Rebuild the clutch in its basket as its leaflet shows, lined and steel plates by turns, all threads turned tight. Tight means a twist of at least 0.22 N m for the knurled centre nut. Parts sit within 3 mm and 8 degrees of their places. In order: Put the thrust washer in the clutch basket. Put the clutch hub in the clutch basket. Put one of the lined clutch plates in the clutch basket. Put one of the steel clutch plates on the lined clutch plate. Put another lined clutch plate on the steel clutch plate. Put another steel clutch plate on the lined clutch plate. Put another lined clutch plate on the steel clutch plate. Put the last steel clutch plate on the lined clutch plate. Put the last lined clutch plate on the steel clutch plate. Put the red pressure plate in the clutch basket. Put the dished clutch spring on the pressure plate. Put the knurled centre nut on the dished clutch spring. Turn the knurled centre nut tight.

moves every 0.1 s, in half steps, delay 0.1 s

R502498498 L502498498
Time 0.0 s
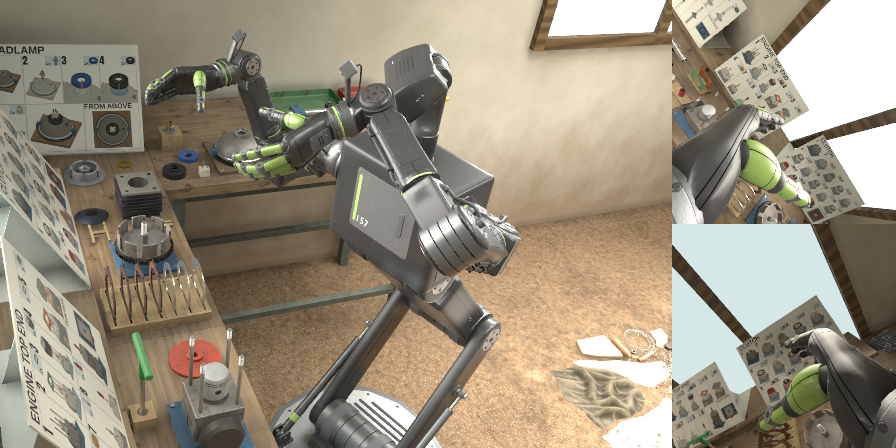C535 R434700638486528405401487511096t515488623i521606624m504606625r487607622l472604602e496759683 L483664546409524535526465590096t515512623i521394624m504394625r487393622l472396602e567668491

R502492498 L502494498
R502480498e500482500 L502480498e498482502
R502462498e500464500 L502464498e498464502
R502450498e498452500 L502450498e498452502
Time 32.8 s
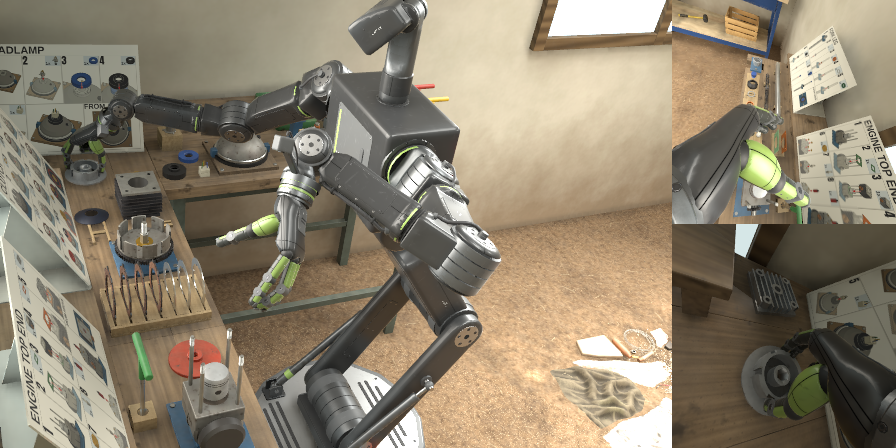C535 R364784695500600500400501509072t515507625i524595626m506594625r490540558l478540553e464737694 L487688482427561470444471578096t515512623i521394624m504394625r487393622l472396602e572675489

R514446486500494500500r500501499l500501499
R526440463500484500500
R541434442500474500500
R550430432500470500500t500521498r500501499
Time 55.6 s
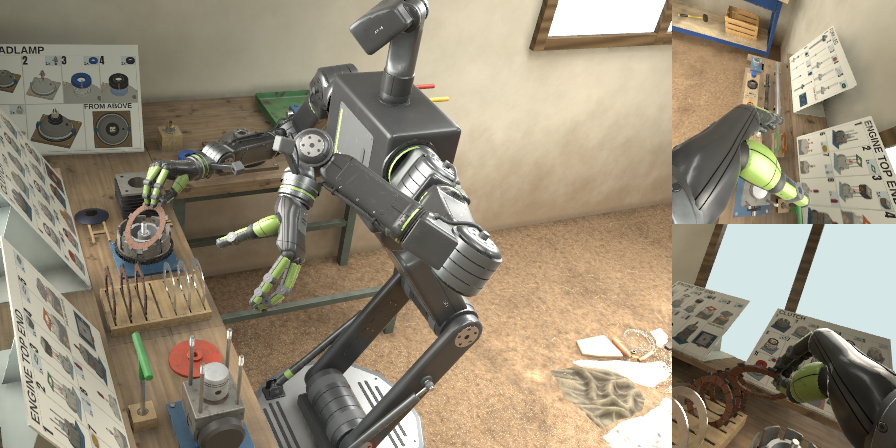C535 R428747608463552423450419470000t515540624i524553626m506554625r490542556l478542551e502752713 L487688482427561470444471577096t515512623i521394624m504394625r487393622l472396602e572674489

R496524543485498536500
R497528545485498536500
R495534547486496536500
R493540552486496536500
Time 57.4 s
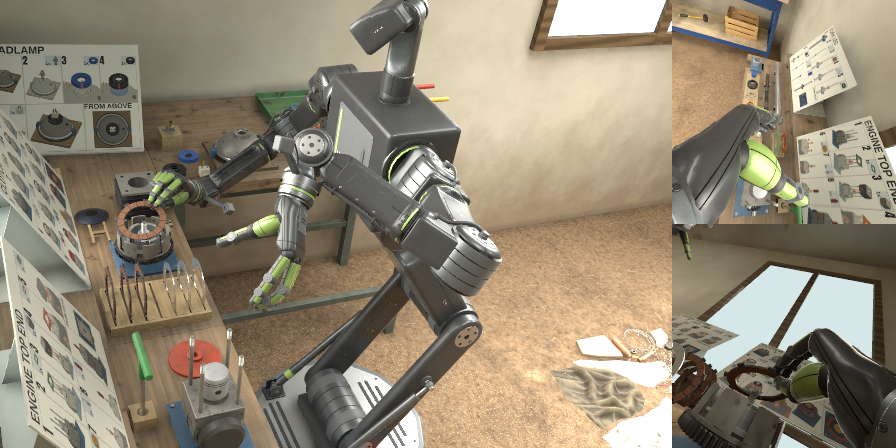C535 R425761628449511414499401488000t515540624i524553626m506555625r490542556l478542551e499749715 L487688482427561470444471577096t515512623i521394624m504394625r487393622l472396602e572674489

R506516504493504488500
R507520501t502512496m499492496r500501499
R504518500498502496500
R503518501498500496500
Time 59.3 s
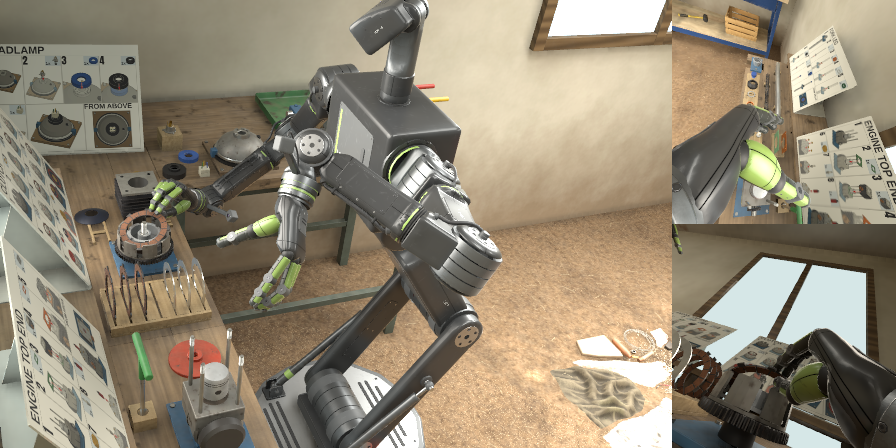C535 R426768628449511415491401492003t515539624i524556626m506558626r490543555l478542551e501752712 L487688482427561470444471577096t515512623i521394624m504394625r487393622l472396602e572674489

R513496527t500495501
R515496537
R514496533t500501500i500502500r500499502l500499501
Rr500499503l500499503
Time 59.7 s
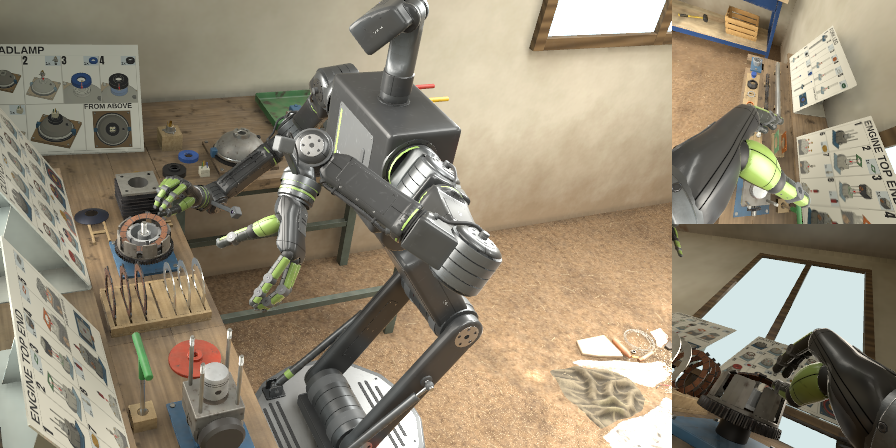C535 R428768633449512415491401492008t515534624i524557626m506558626r490543555l478542551e503750716 L487688482427561470444471577096t515512623i521394624m504394625r487393622l472396602e572674489

Rr500498507l501498506
R502498499r500498506l500499504
Ri500500499r500499503
R501496502507498497500t500488500i500511499m500512499r500500502l500500502
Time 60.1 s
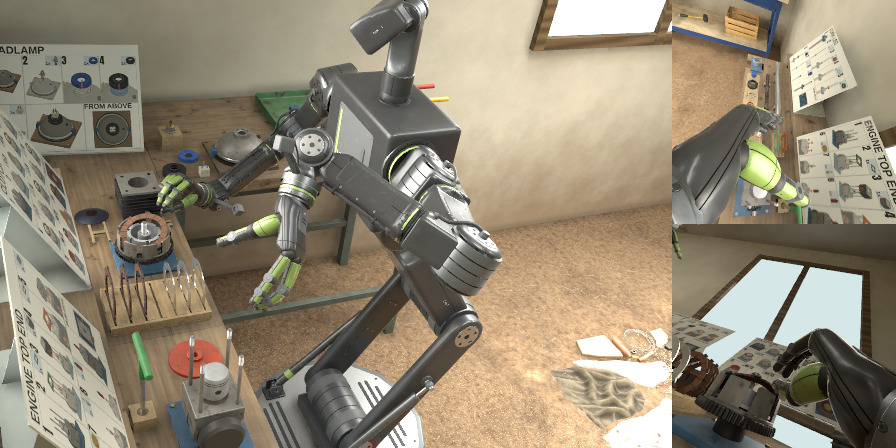C535 R429768636449512415491401492007t515536624i524558626m506558626r490541562l479540556e504749717 L487688482427561470444471577096t515512623i521394624m504394625r487393622l472396602e572674489

R499494503519494492500m500512500r500500502
R499494503528492489500i500510500
R498492501531492485500r500500502l500500502
R497492499533492485500r500500502
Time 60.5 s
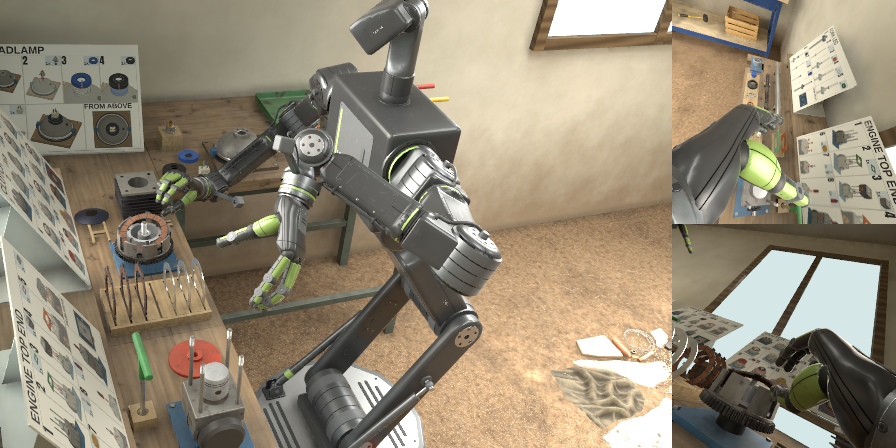C535 R429768636453524415487403479028t515525624i524569625m506569625r490540564l478540557e502743722 L487688482427561470444471577096t515512623i521394624m504394625r487393622l472396602e572674489

R496494495533490485500
R494494490533490485500l501499501
R491494484533490486500
R491494482533492486500
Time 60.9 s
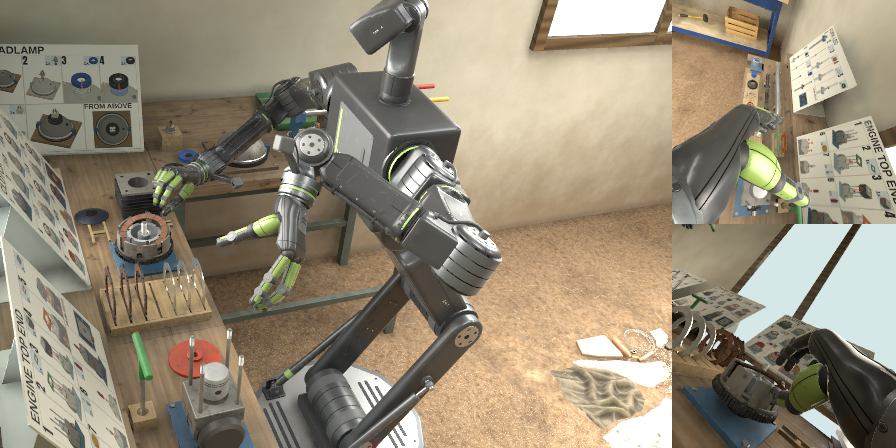C535 R428768634463549421479413455030t515524624i524570625m506569626r490540566l478539559e496731730 L487688482427561470444471577096t515512623i521394624m504394625r487393622l472396602e572674489

R491496482531492485500
R493504488525494488500
R496514495515496494500
R503520501506498498500
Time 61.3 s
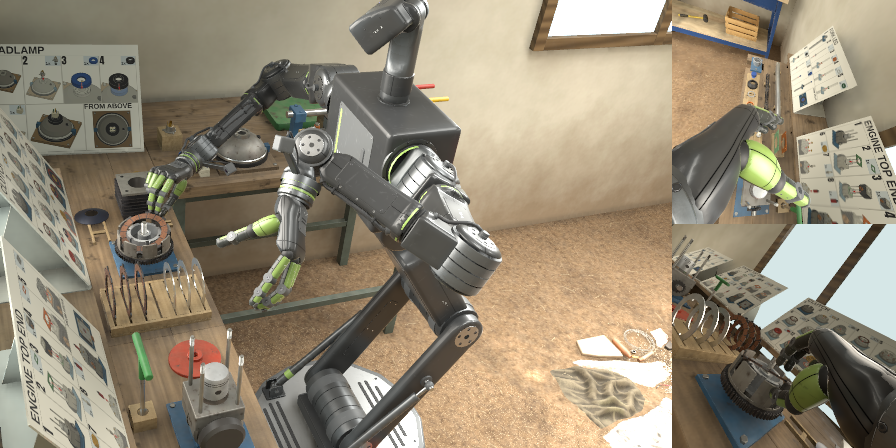C535 R427769631473569433474428436030t515524624i524570625m506569626r490540566l479539560e487721731 L487688482427561470444471577096t515512623i521394624m504394625r487393622l472396602e572674489

R504522505
R505518507
R504512505
R503508503
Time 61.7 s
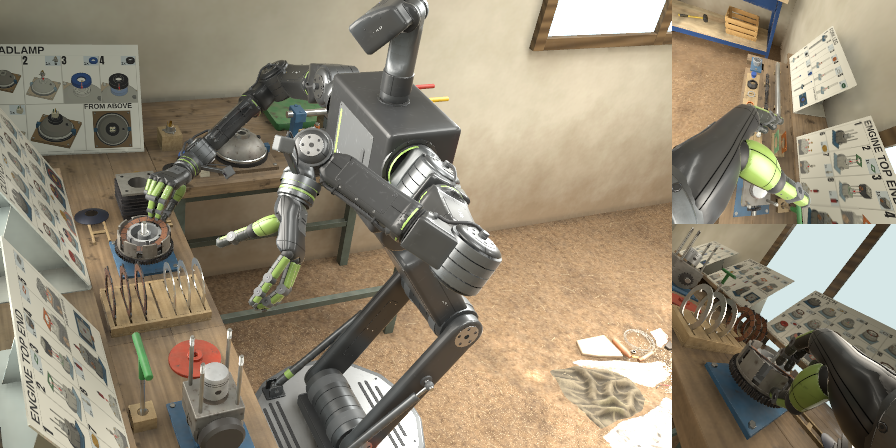C535 R427774631475571434474430434031t515524624i524570625m506569626r490540566l479539560e487722730 L487688482427561470444471578096t515512623i521394624m504394625r487393622l472396602e572674489

R504508505
R503506503
R501502502
hold
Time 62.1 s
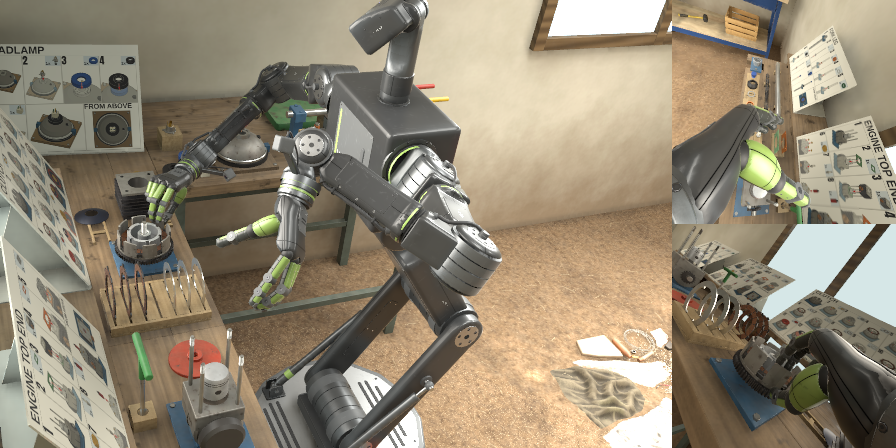C535 R427776632475571434474429434031t515524624i524570625m506570626r490540566l479539560e487723730 L487688482427561470444471578096t515512623i521394624m504394625r487393622l472396602e572674489

hold
hold
R502468499
R501442497501500497500t500505500i500495500m500494500
R510434487503504490500
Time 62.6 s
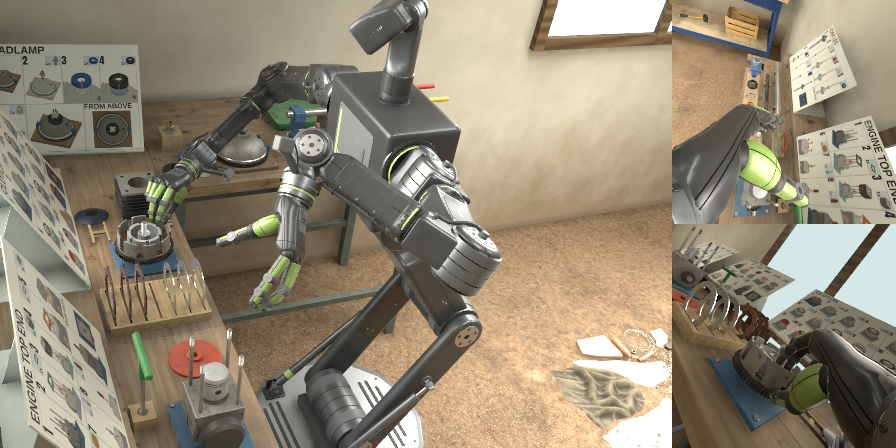C535 R427774632475571434474429434031t515524624i524570625m506570626r490540566l479539560e487722730 L487688482427561470444471577096t515512623i521394624m504394625r487393622l472396602e572674489

R518444475503510481500m500494500
R525462466505514474500t500504500i500495500m500495499
R527478461505516470500t500504500i500495500m500497500
R528488458504518468500t500504500i500496500
